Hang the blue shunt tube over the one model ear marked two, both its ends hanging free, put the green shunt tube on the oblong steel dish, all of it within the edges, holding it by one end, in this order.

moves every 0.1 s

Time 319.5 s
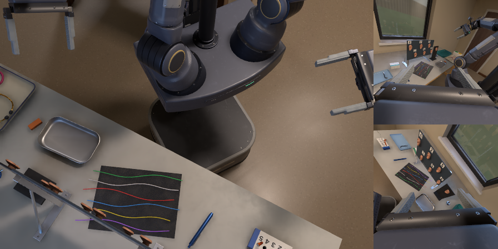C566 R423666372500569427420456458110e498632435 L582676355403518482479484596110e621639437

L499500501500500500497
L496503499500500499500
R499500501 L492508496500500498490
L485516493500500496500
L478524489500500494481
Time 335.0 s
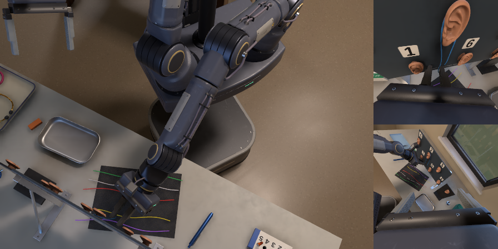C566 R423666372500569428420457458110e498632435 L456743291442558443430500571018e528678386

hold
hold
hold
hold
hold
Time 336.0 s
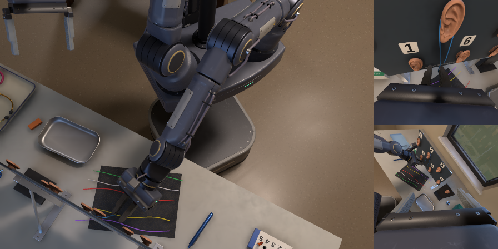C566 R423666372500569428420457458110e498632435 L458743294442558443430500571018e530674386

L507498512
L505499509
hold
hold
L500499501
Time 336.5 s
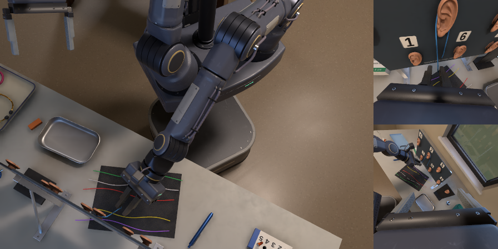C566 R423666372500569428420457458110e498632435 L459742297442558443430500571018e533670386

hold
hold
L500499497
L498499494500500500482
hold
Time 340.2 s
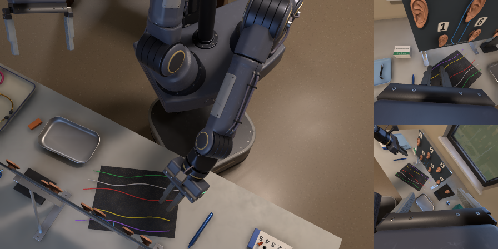C566 R423666372500569428420457458110e498632435 L492736299449571452432500573018e549655389

L551491493506501494500
L551491493506501493500
L550491493506501493500
L549492493505501494500
L544492494505501495500
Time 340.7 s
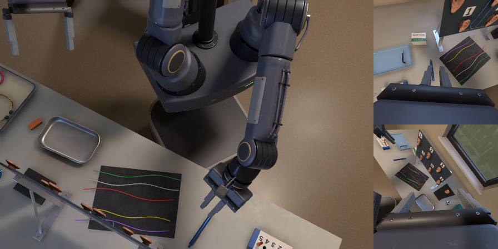C566 R423666371500569428420457458110e498632435 L519732295457581461433500575018e558653388

L535493496504501496500
L524495498503501497500
L517497499502500498500
L508498500
hold
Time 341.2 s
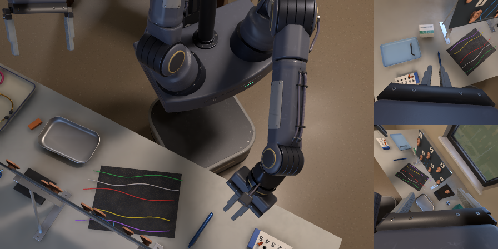C566 R423666371500569428420457458110e498632435 L532730293460585466434499575018e562653387

hold
hold
L500499501
hold
L499499501
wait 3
R499506497500502499496
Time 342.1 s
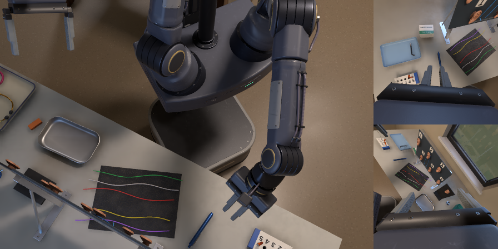C566 R423666371500569428420457458110e498632435 L531730293460585466434499575018e561653387

R497514492500504499488
R494524485500506498500
R492532479500508497481
R491540475501511496500
R491543474501513496490
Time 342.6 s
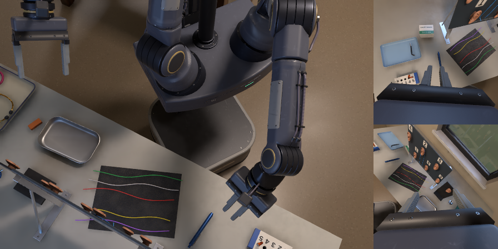C566 R420680362494570428413461469087e496630430 L531730293460585466434499575018e561653387

R493546475501515496500
R496547478501517495492
R500544482500519495500
R503539487500519495494
R506535493501519494500
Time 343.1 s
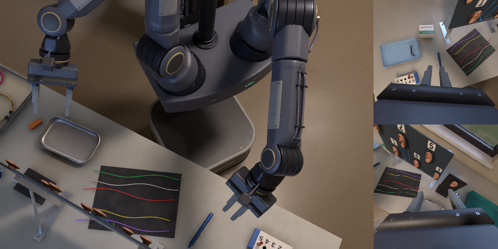C566 R418705350479572434405470497063e492627422 L531730293460585466434499575018e561653387

R506532496501518494493
R507531496501518494500
R507529496501518494494
R508529497501518494500
R508530497501518494494
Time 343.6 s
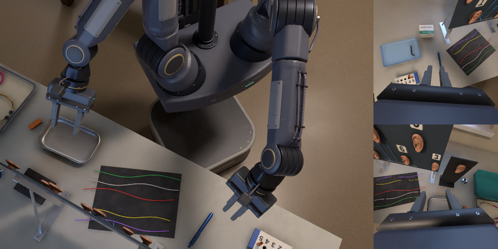C566 R422722347467577445406481530050e488625414 L531730293460585466434499575018e561653387

R508530497501518494500
R508530497500519494494
R508529497500519494500
R509529498501518494494
R509529497501517494500
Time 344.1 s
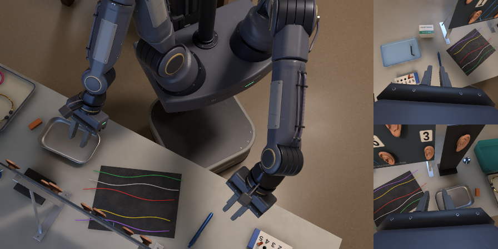C566 R426739345459582459421491560032e475625404 L531730293460585466434499575018e561653387

R509530497501518494494
R509531497501518494500
R509532497501518494494
R509533495501518494500
R509534493501518494500
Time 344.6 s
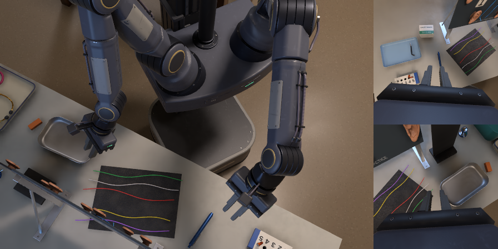C566 R430755343458587474442496581020e456632384 L531730293460585466434499575018e562653387

R507535491500517495500
R506535489500516495500
R504533488500514495500
R503529488500512496497
R502522490500508497497
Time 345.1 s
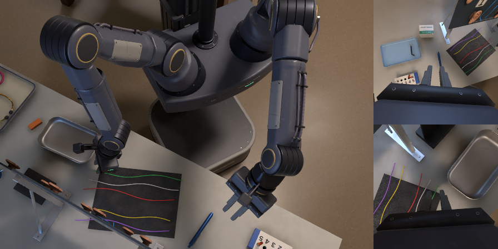C566 R433775336461591488471500596020e445647362 L531730293460585466434499575018e562653387

R502514494500505498497
R501507498500503499500
hold
hold
R501499501
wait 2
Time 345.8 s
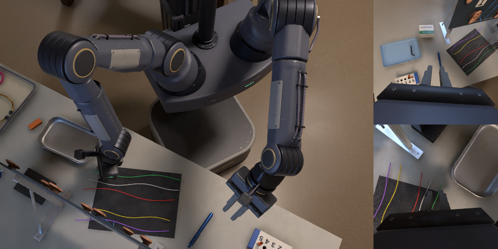C566 R433779334462592491476500597017e443650359 L531730293460585466434499575018e562653387

hold
hold
hold
R500498502
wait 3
R500500502
R500501503
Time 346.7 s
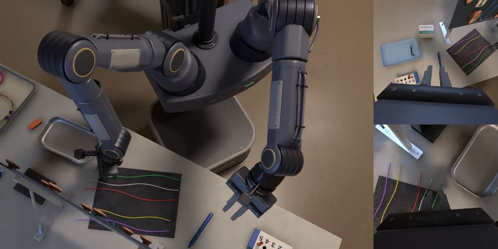C566 R433779334462592491475500597017e443650359 L531730293460585466434499575018e562653387

R501503504
R501504503
R501505502
R500505501
R500505501
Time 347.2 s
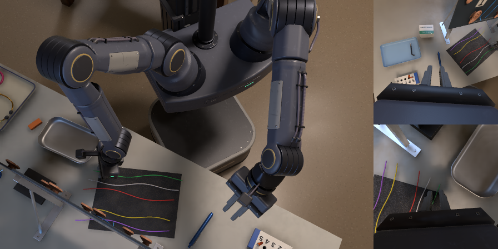C566 R434782335462592491476500597017e442652357 L531730293460585466434499575018e562653387

R500499501
hold
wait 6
R500500501500500500497
R500500501500500500496
hold
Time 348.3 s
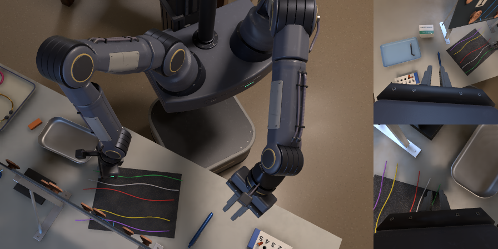C566 R433782335462592491476500597014e442652357 L531730293460585466434499575018e562653387

hold
R500500501500500500497
hold
R501500502500500500497
hold
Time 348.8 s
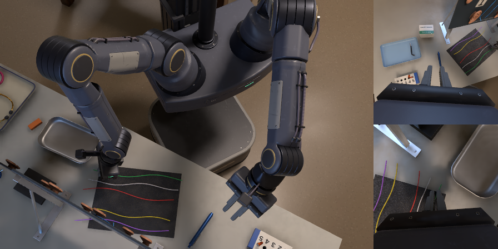C566 R433782335462592491476500597005e442652357 L531730293460585466434499575018e562653387

R501500502500500500497
R500500501
R500500501
hold
hold
R501493501500501500500
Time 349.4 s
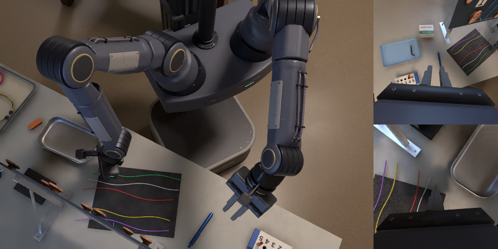C566 R434782335462592491476500597000e442652357 L531730293460585466434499575018e562653387

R502483501500502500500
R504471500499503500500
R505463500499505500500
R505454501500506500500
R504448502500507500500
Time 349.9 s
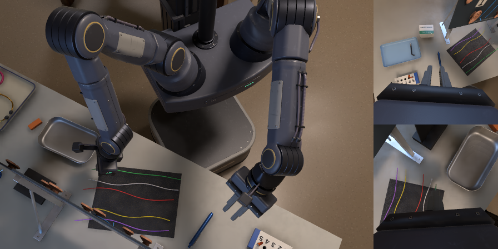C566 R435766335461592493483500598000e450640369 L531730293460585466434499575018e562653387

R502446503500507500500
R500447504500507500500
R498447505501507500500
R497447506501507500500
R495446507500507500500
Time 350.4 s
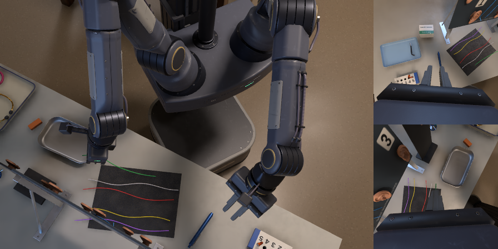C566 R435737337461592498495500600000e462628394 L531730293460585466434499575018e562653387

R493446508500507500500
R487449511500508500500
R480453514500509500500e516497522
R470461519500509500500e515498515
R464471523501509501500
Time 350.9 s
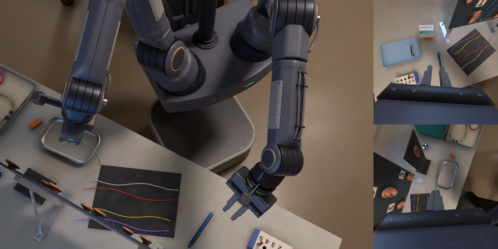C566 R426711343461592503510501599000e471626409 L531730293460585466434499575018e562653387

R458482526501508501500
R454490527500508501500
R453496527500507501500
R455498527500507500500
R461499524500506500500
